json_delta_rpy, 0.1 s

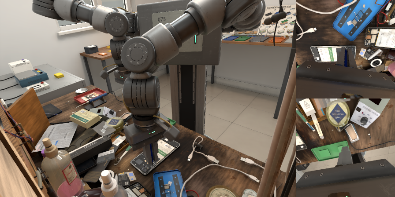R 367 -140 92, 0 0 -100, -42 -91 0, 0. L 590 31 43, 0 0 -100, 78 -63 0, 8. Base. Camera 915 199 425, -80 -38 -47, -37 92 -11

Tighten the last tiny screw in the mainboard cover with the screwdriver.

{"left": {"position": {"x": -0.2, "y": 0.6, "z": 0.0}, "rotation": {"roll": 0.0, "pitch": 0.0, "yaw": -10.6}, "grip": 0.00}}
